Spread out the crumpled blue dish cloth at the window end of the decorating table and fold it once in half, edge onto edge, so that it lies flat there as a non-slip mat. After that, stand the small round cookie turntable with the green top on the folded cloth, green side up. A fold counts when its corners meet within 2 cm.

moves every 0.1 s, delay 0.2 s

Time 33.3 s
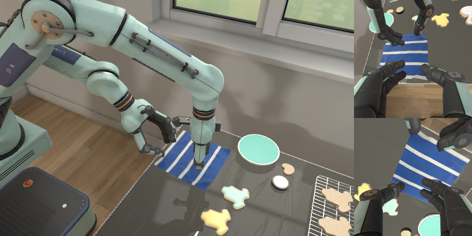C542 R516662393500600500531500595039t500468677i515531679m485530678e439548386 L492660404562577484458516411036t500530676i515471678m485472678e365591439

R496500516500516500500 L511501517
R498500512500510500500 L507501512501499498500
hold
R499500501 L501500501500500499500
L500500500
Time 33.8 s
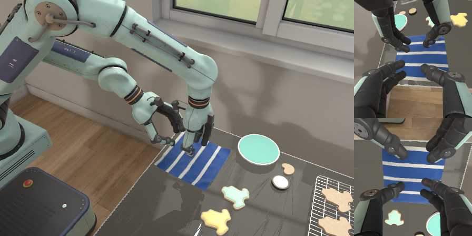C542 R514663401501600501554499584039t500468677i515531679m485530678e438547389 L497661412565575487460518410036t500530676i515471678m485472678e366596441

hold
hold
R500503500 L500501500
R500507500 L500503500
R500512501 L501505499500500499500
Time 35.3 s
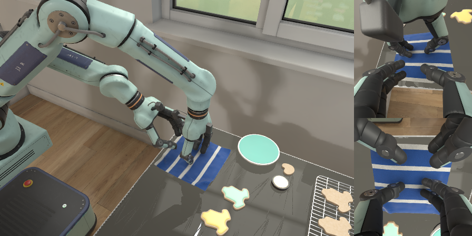C542 R514673401500600501555499584039t500468677i515531679m485530678e442552390 L498666412567573487461519410036t500530676i515471678m485472678e366598441

R499501500
R499502500
R500503500
R500503500
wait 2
Rt500503500i500496500m500497500
Rt500505500i500494500m500495500
hold
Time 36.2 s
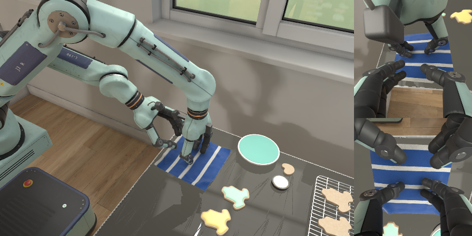C542 R514674401500600501555499584038t500469676i515530678m485529678e443552390 L498666412567573487461519410036t500530676i515471678m485472678e366598441

Rt500505500i500495500m500495500
Rt500504500i500495500m500495500
Rt500504500i500495500m500495500
Rt500504500i500495500m500495500
Rt500504500i500495500m500495500
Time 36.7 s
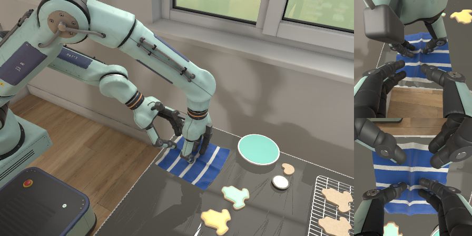C542 R514674401500600501555499584025t500475676i515522678m485522678e443552390 L498666412567573487461519410036t500530676i515471678m485472678e366598441

Rt500504500i500495500m500495500
Rt500504500i500495500m500495500
Rt500504500i500495500m500495500
Ri500495500m500495500
Rt500503501i500495500m500495500
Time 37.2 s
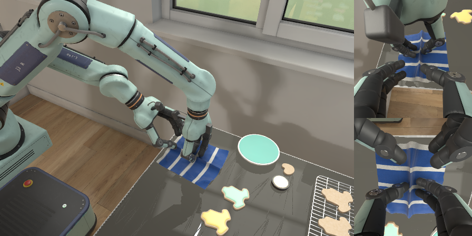C542 R514674401501600501555499584010t500481676i515514678m485514678e443552390 L498666412567573487461519410036t500530676i515471678m485472678e366598441

R499503500t500503501i500495500m500495500
Rt500504500i500495500m500495500
R500504501t500505500i500495500m500495500
R500503501t500504500i500495500m500495500 L500500500
Rt500504500i500496500m500496500
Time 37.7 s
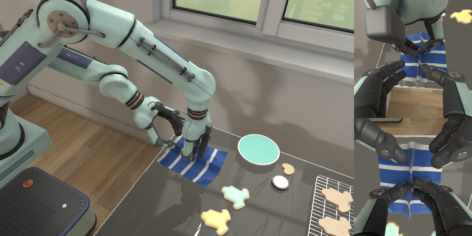C542 R514674401501600500555499584000t500486676i515508678m485508678e443552390 L498666412567573487461519410036t500530676i515471678m485472678e366598441

Rt500501500i500499500m500499500
Rt500509497i500493497m500493497
Rt500517492i500486493m500486493
Rt500522489i500482491m500482491
hold
hold
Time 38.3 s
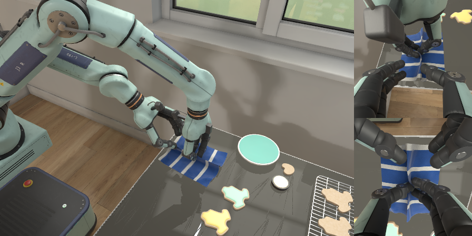C542 R514674401501600501555499584000t500489676i515504678m485505678e443552390 L498666412567573487461519410036t500530676i515471678m485472678e366598441

hold
hold
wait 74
L499502498
L499505495500500501500
L499509494
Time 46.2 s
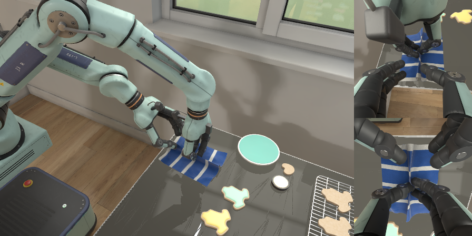C542 R514674401501600501555499584000t500489676i515504678m485505678e443552390 L498666411567573487461519410036t500530676i515471678m485472678e366597441

L499512495500500501500
L499512498
L499510499
L500505500
hold
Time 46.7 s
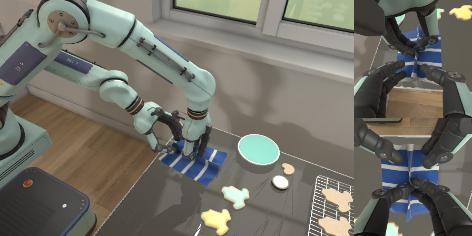C542 R514674401501600501555499584000t500489676i515504678m485505678e443552390 L497671409566574487461519410036t500530676i515471678m485472678e367601439

hold
hold
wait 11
Le501502504
hold
hold
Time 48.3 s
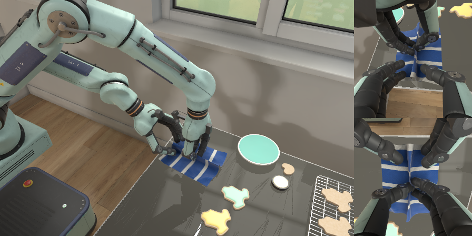C542 R514674401501600501555499584000t500489676i515504678m485505678e443552390 L497671409566574487461519410036t500530676i515471678m485472678e367601440

L500500499501499500500t500499500i500502500m500503500
L500500500501498499500t500496500i500505500m500506500
L499500499503497499500i500505500
L499500500504497498500t500496501i500505500m500506500
L500500499504496498500t500496501i500506500m500506500
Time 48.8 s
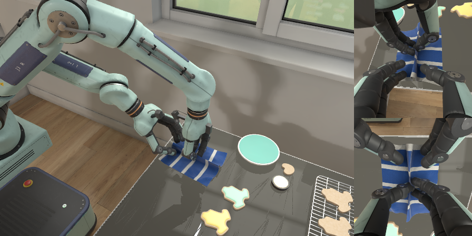C542 R514674401501600501555499584000t500489676i515504678m485505678e443552390 L497671409567574490463521409028t500527676i515475678m485476679e367601438

L500500500504496498500t500495500i500505500m500506500
L500501499504496497500t500494500i500506500m500506500
L500500499504496497500t500494500i500506500m500506500
L499501499504496498500t500494500i500506500m500506500
L500500499504496498500t500494500i500506500m500506500e497501489
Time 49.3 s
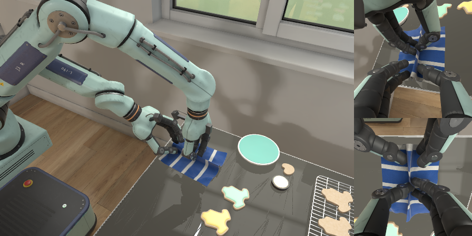C542 R514674401501600501555499584000t500490676i515504678m485505678e443552390 L497672409571571500471529409013t500519677i515483678m485485679e365598432

L500501500504496497500t500494500i500506500m500506500
L500500499504496497500t500494500i500506500m500506500
L500500499503497498500t500494499i500506499m500507499
L500500499502498499500t500494499i500506499m500506499
L500500501t500494499i500506499
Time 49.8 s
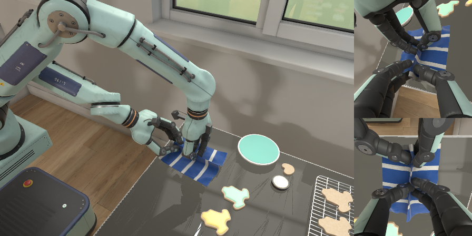C542 R514674401501600501555499584000t500490676i515504678m485505678e443552390 L497671409573568509478536409000t500511677i515492678m485493679e364599425

L500499500501499499500t500495498i500503499m500505498
Lt500486493i500510495m500513494
Lt500478489i500516492m500519491
Lt500476487i500518491m500521490
hold
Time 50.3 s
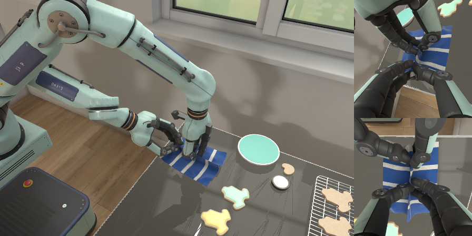C542 R514674401501600501555499584000t500490676i515504678m485505678e443552390 L497671409574567511480537409000t500509677i515494678m485494679e364599424

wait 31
R500501500
R499502500t500515492i500489494m500489494
R499501499t500501497i500504498m500503498
Rt500489500i500516500m500515500
R499499499t500486502i500518501m500518501
R499498499t500487502i500515501m500515501
R502498497t500492502i500508501
R506498494t500495501i500502500m500502500
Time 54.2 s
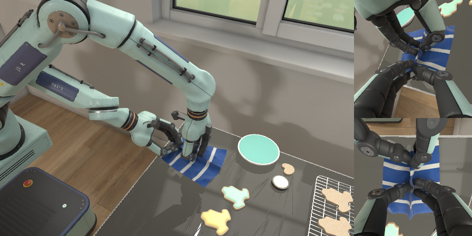C542 R514674401500600501555499584017t500479676i515519678m485519678e442552390 L497671409574567511480537409000t500509677i515494678m485494679e364599424

R511499491t500499500
R516500489t500501500
R519500488
R519500488
R518500487t500501500
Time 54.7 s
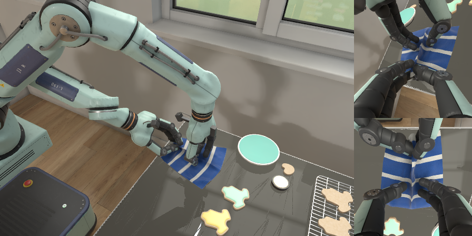C542 R519673397500600501555499584026t500475677i515523678m485523678e445556389 L497671409574567511480537409000t500509677i515494678m485494679e364599424

R517500488
R514500491
R510501494
R505500497
R501500499
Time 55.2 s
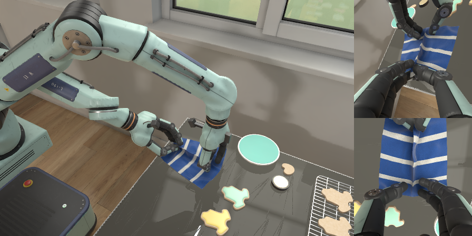C542 R528673391500600501555499584024t500476677i515523678m485523678e450562388 L497671409574567511480537409000t500509677i515494678m485494679e364599424

hold
hold
R501499501t500498500i500502500m500502500
R501498502
Rt500498500
R500499501
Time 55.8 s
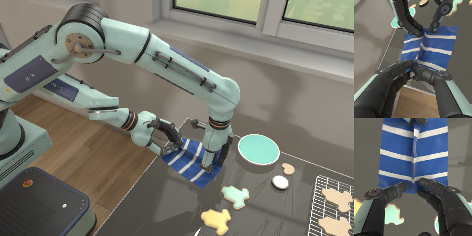C542 R529673390500600501555499584027t500475677i515524678m485524678e450562388 L497671409574567511480537409000t500509677i515494678m485494679e364599424

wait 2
R500501500
R500502500
R500503500
R500503500
R500504500
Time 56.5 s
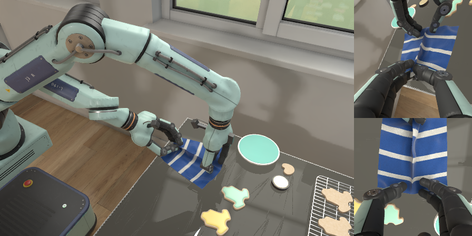C542 R529674391500600501555499584028t500474677i515525678m485525678e450562388 L497671409574567511480537409000t500509677i515494678m485494679e364599424

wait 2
Rt500503500i500497500m500497500
R500503501t500505500i500495500m500496500
Rm500496500
Rt500505500i500495500m500496500
R499503500t500504500i500495500m500496500
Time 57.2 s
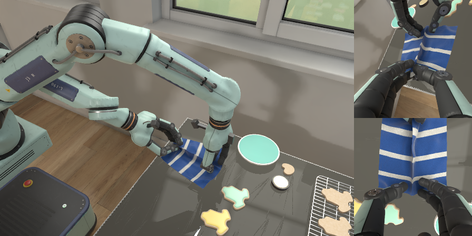C542 R529674391500600500555499584020t500478676i515521678m485521678e450563388 L497671409574567511480537409000t500509677i515494678m485494679e364599424

Rt500504500i500495500m500496500
Rt500504500i500495500m500496500
Rt500504500i500495500m500496500
Rt500504500i500495500m500496500
Rt500504500i500495500m500496500
